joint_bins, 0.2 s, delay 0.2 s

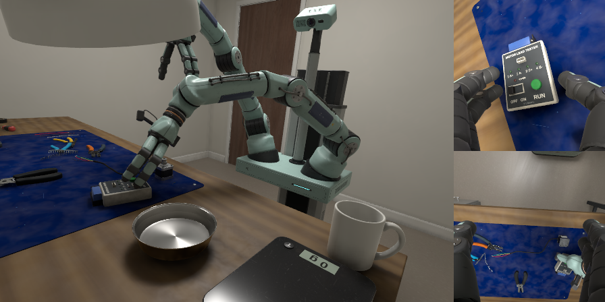R joints -21 37 -14 31 -80 156 -152, 616 -226 304, 0 0 -100, 0 100 0, 152, tips 0 -92 177, 15 90 178, -15 90 178. L joints -28 63 -13 46 -43 50 83, 907 -16 46, 66 1 -75, -36 -87 -33, 87, tips 0 55 177, 15 -54 178, -15 -54 178. Torso joints 277. Camera 1200 542 291, -73 -63 -26, -66 75 7

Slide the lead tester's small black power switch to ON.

128 128 128 128 128 128 128 255 128 128 128 128 128 128 128 128 128 126 129 125 129 126 127 130 114 128 122 128 128 134 128 128 134 128 128
